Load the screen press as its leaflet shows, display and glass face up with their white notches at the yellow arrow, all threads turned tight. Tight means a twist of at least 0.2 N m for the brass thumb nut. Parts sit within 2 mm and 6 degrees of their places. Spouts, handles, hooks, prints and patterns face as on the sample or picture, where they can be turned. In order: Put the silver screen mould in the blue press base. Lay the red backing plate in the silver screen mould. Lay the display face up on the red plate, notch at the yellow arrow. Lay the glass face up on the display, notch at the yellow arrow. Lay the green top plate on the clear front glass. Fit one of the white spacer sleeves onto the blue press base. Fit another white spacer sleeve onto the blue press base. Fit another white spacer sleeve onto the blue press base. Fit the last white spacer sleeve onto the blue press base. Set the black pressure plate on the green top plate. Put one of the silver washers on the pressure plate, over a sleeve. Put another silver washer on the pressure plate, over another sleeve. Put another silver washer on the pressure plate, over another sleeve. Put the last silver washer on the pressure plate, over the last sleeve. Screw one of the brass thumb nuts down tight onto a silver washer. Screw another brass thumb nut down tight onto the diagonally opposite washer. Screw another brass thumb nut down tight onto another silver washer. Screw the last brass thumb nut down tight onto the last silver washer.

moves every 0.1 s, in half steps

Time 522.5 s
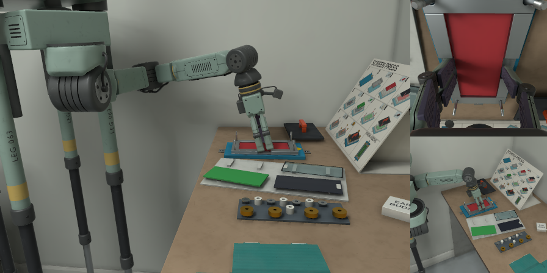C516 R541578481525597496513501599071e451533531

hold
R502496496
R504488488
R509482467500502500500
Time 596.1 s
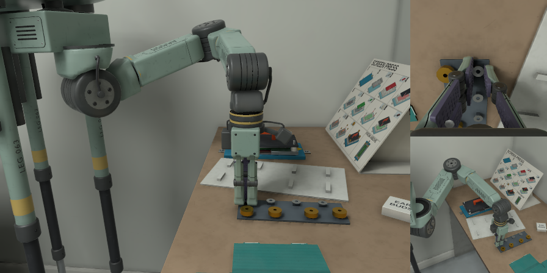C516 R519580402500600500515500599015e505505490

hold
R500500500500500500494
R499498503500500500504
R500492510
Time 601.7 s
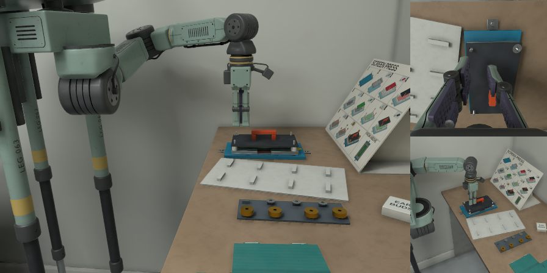C516 R525559473500600501515499599025e453505526

R510506391
R511512388
R511516388
R512518393
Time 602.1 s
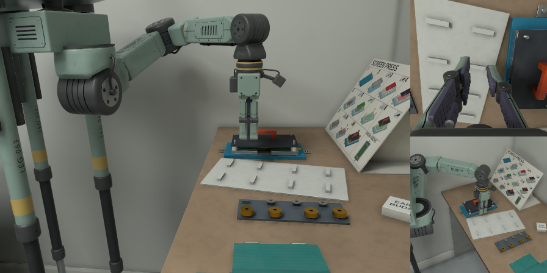C516 R527561449499600501515499599025e471501519

R511520388
R512520393
R510522391
R510526394
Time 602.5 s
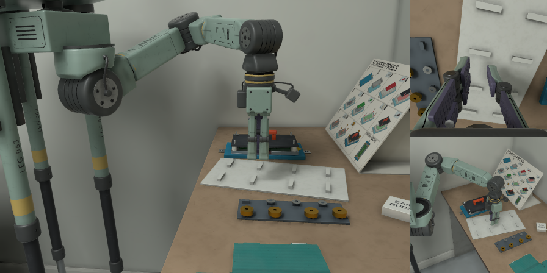C516 R529566424499600501515499599025e490499505

R511528396
R512526407e563514433
R509522424
R505518451
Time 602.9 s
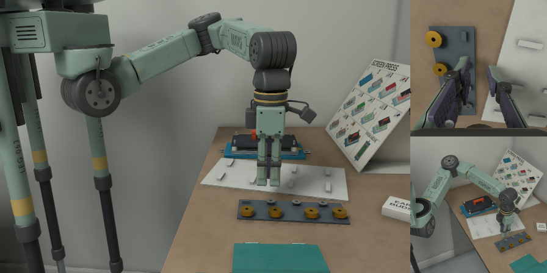C516 R531571406499600501515499599025e504501489

R504514471
R502508489
R501502497
hold
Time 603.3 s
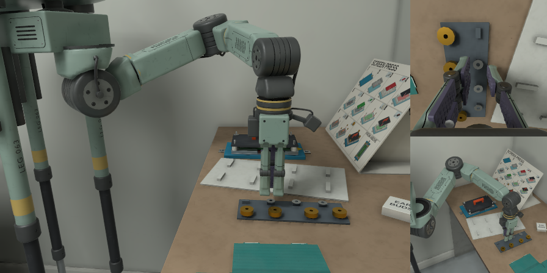C516 R532573400499600501515500599025e507502486

hold
R500512500
R500524500
R500528500
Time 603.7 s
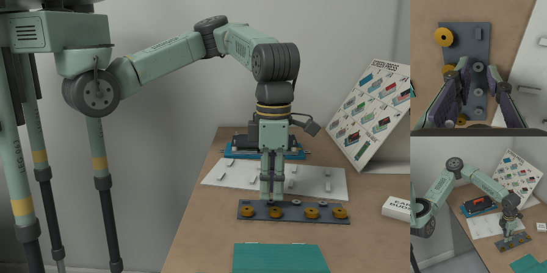C516 R532577400499600500515500599025e507503486

R500524500
R500516500
R500508500
hold
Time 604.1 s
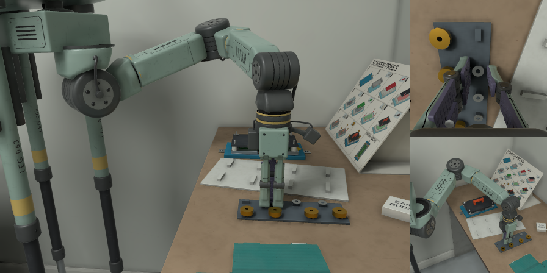C516 R532580400499600500515500599025e508504486

hold
R500500500500500500485
hold
hold
hold
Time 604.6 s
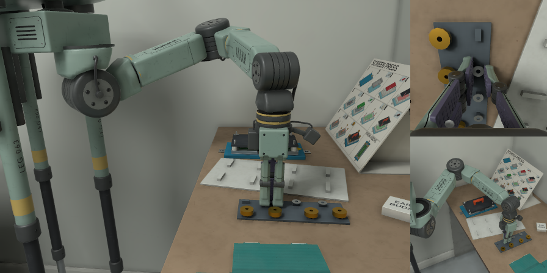C516 R532580400499600500515500599015e508504486

hold
hold
R501498502500500500494
R503492508500500500504
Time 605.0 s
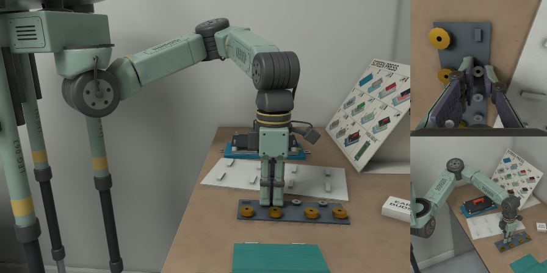C516 R532580400499600500515500599015e508504486

R505486518
R514480541
R522476565
R530474586
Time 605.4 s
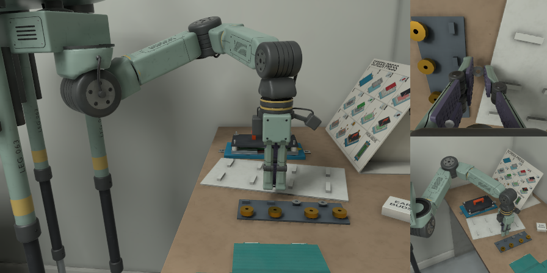C516 R535576409500600500515500599015e503503492

R535476597
R538476605
R538478605
R536482606
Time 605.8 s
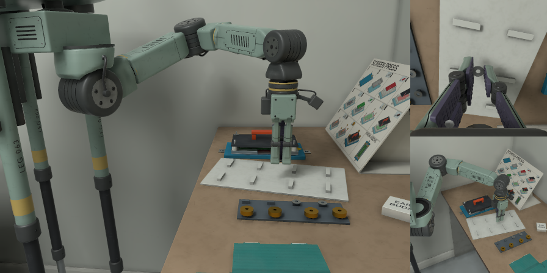C516 R543570431499600500515500599015e491503505

R535484604
R536486602
R537486603
R539488607
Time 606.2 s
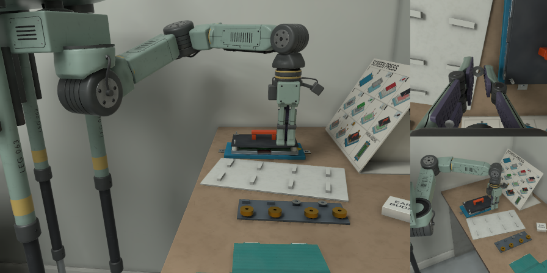C516 R551567454499600500515500599015e482504513

R537490603
R536494606
R537498603
R534504593
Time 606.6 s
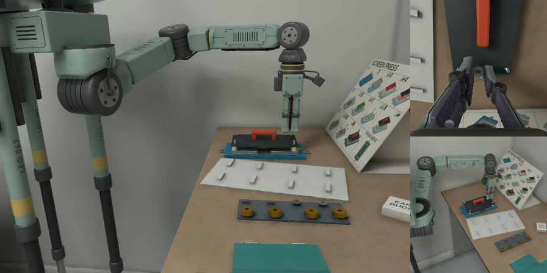C516 R560565480499600500515500599015e478506517

R527510576
R518516551
R510516525
R504510509
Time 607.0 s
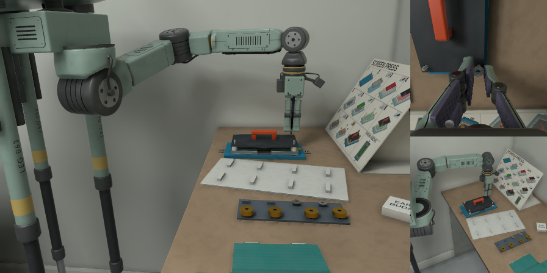C516 R563568489499600500515500599015e478509518

R501504502
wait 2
R500502500
R500506500
R502508499
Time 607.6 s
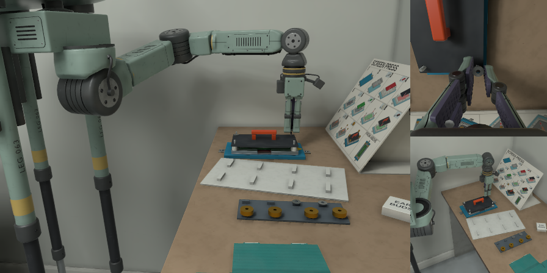C516 R563569489499600500515500599015e478509518

R501508497
R499508498
R500508500
R500510500
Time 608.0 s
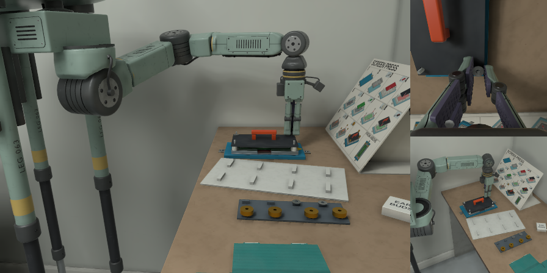C516 R563571489499600500515500599015e478510518

R500510500
R500506500
hold
hold
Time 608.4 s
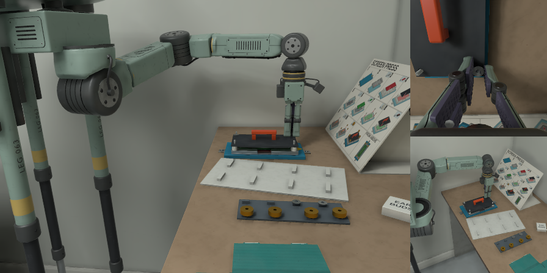C516 R563572489500600500515500599015e478511518

R500504500500500500510
hold
hold
hold
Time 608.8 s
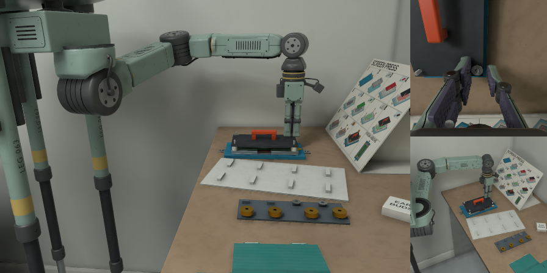C516 R563572489500600500515500599024e478511518

hold
hold
R502498499
R502488499
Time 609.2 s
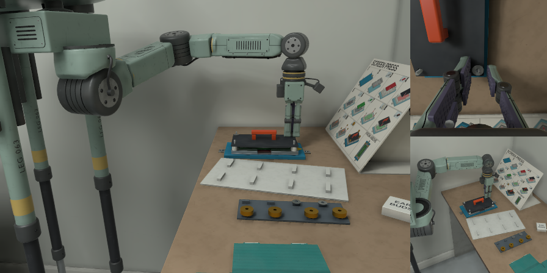C516 R563572489500600500515500599025e478511518

R499470496
R498452489
R492448471
R487456441e508482490
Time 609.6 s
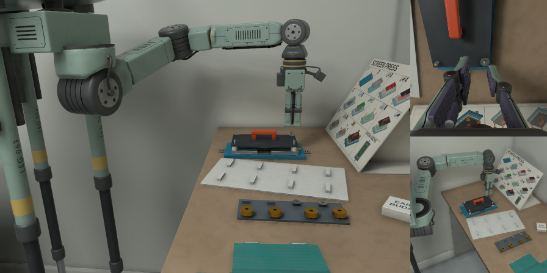C516 R562562484500600500515500599025e478506517

R483468415e513484487
R481484401
R479496395
R478504394
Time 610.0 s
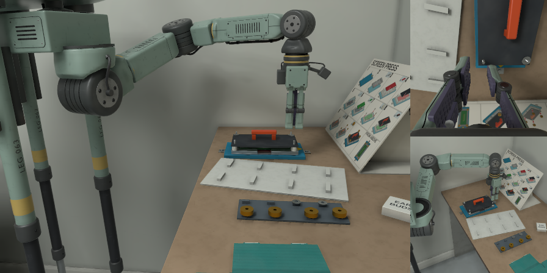C516 R558559463500600501515499599025e482502513

R478510394
R477514392
R477516392
R478518394
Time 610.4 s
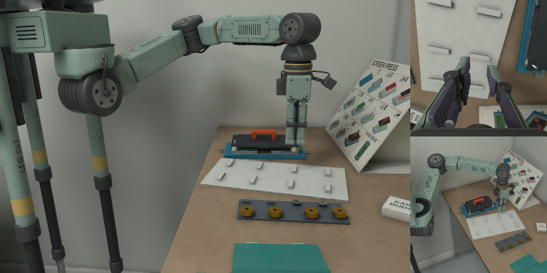C516 R553562439500600501515499599025e490501506

R478520397
R478522397
R479524395
R479528395
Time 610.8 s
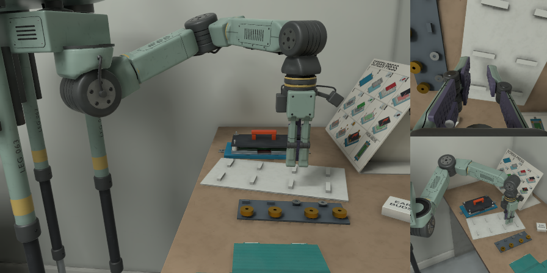C516 R549566419500600501515499599025e500501494

R479528405
R482524418
R487520439
R494516463
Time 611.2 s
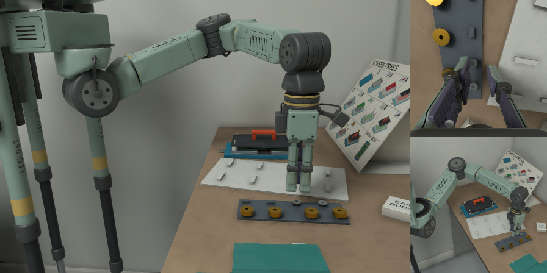C516 R545572400499600501515499599025e509502482

R498510482
R498504494
hold
hold
hold
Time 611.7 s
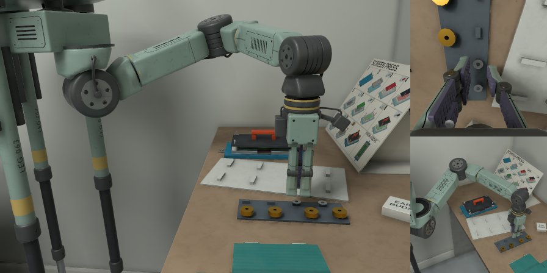C516 R544573398500600500515500599025e510502481

R500512500
R500526500
R500528500
R500524500
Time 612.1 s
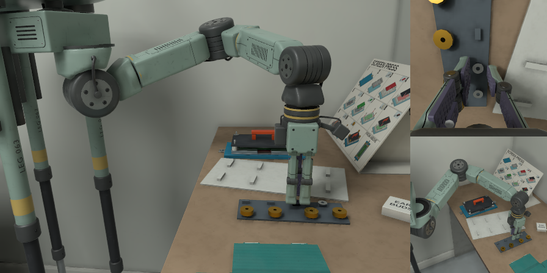C516 R544577398499600500515500599025e510504481

R500516500
R500508500
hold
hold
R500500500500500500485
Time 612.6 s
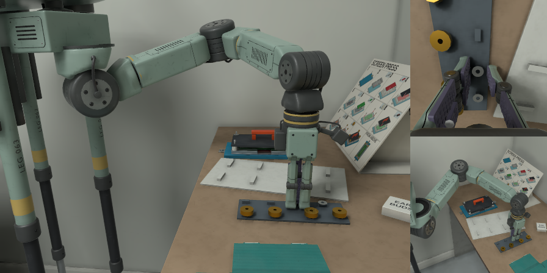C516 R544580398500600500515500599025e511505481

hold
hold
hold
hold
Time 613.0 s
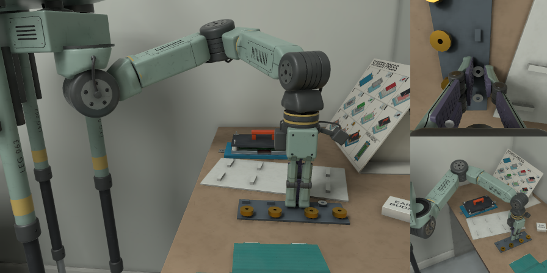C516 R544580398500600500515500599015e511505481

hold
R498498501500500500494
R497492507500500500504
R494484516
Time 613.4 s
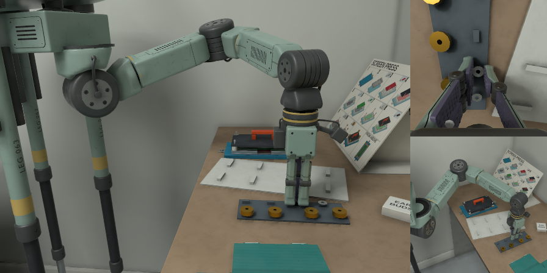C516 R544579399500600500515500599015e510505481

R487478538
R480474562
R474472583
R469472596e436490580
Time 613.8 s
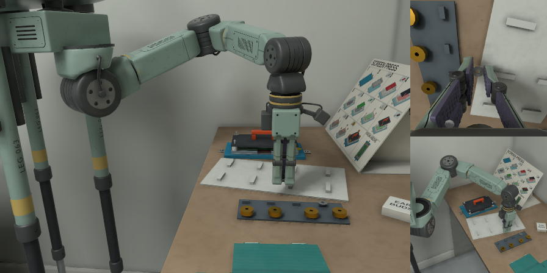C516 R539573414500600500515500599015e502501493

R467474600
R465478601
R466480603501498502500
R467482605
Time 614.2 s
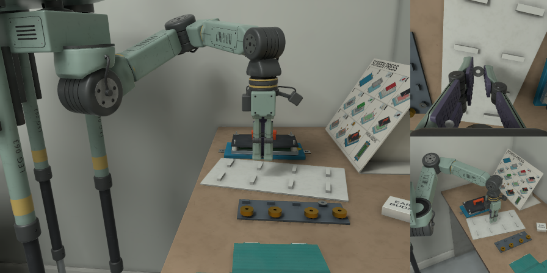C516 R532568436500600500514500599015e484500510

R466484606
R466488603
R466492603
R467496600
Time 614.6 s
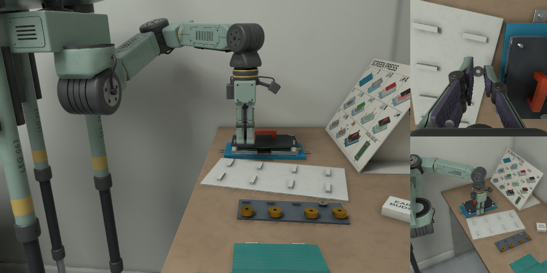C516 R525566456500600500514500599015e463501522

R470502591
R476510575
R485516549
R493516524
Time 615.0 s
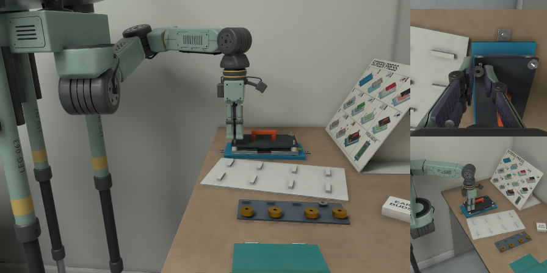C516 R520567472500600500514500599015e448505527

R497510507
hold
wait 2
R500502500
R503506501
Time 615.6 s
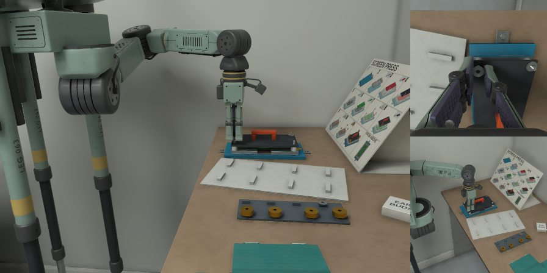C516 R519569473499600500514500599015e447505528

R503508501
R502508499
R499508498
R500510500
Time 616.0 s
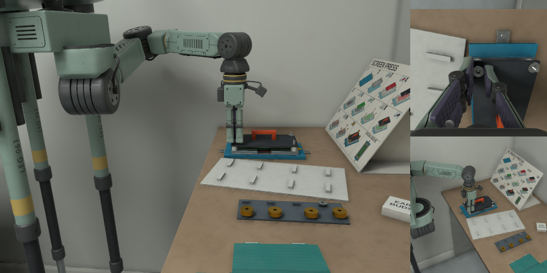C516 R520571473499600500514500599015e448506528

R500510500
R500508500
R500506500
hold
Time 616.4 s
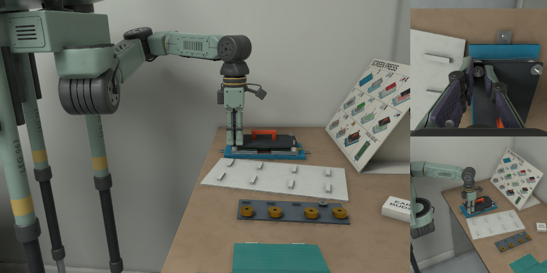C516 R520572473500600500514500599015e448507528

hold
R500504500500500500510
hold
hold
hold
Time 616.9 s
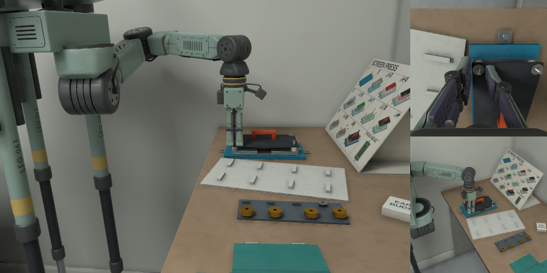C516 R520572473500600500514500599024e448507528

R499498503
R498486501
R502470496
R509456484500498500500
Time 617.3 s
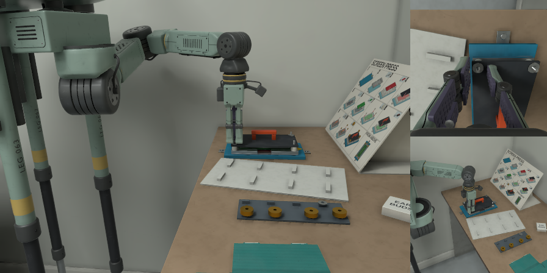C516 R520569473500600500514500599025e448505528

R518456463500496500500
R531464435500494500500
R541478414500492500500
R547492402500490500500e604506465
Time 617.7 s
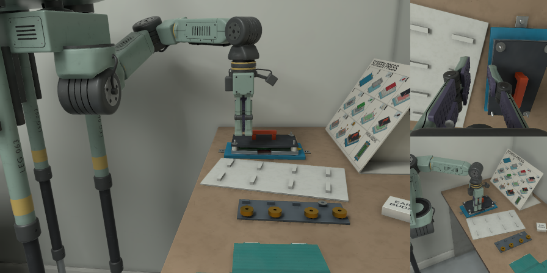C516 R526561460500600500510500600025e460499522

R549502398500490500500e612528462
R549508398498490501500
R547512402500490500500
R548514400499490498500
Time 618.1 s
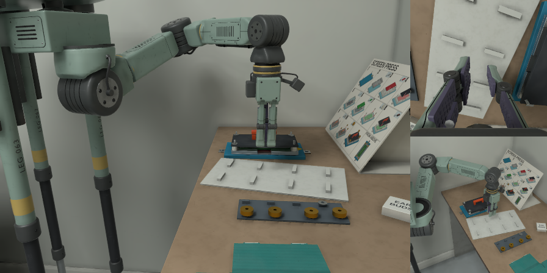C516 R536562438499600501502499600025e484501511

R549518398499492498500
R550522400499492498500
R549522401499490498500
R548524400499490498500
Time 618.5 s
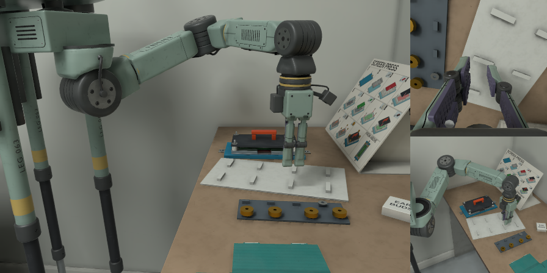C516 R546566419499600500496499600025e502502493

R544526409499492498500
R541526421499492498500
R531522443499494498500
R520516465
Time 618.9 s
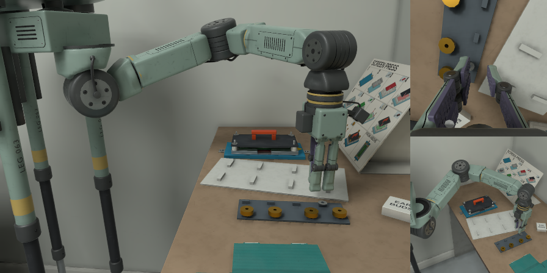C516 R555572399498600500489499599025e512505477

R509510482498498497500
hold
hold
R501500502
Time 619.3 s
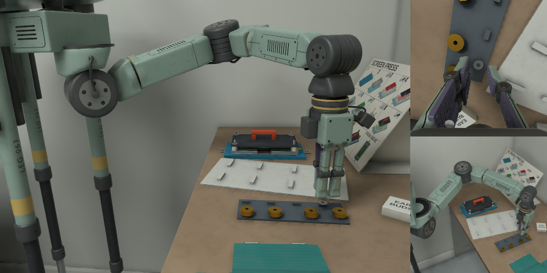C516 R557573396500600500489500599025e513506476

hold
hold
R501512502
R500526500
R500530500
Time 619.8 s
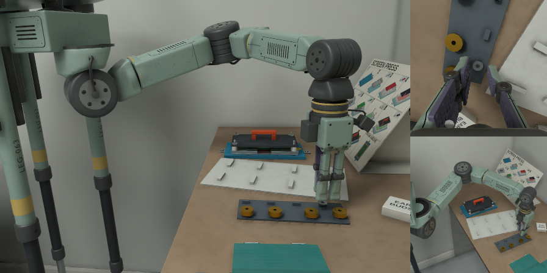C516 R557576397500600500489500599025e513507476

R500524500
R500514500
R500506500500500500485
R500504500
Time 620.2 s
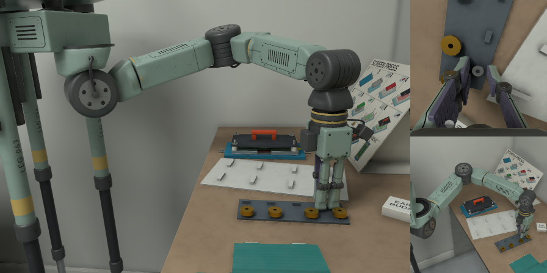C516 R557580396500600499489500599025e514509476

hold
R500500500
hold
hold
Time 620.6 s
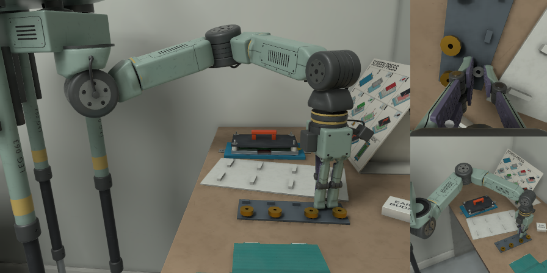C516 R557580396500600499489500599015e514509476

R500498500502500499495
R499488503
R500474507
R501454530
